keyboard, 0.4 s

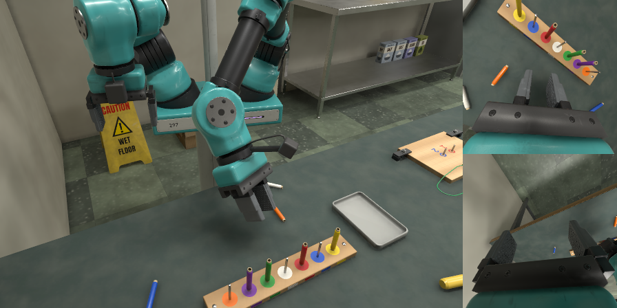R -213 302 548, 0 100 0, 99 0 17, 94. L 47 408 400, 39 82 -41, -61 -10 -79, 28. Camera 485, -1 58 82, 100 1 0

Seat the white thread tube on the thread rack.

L> d30 r2 w57 i9 q3 j13
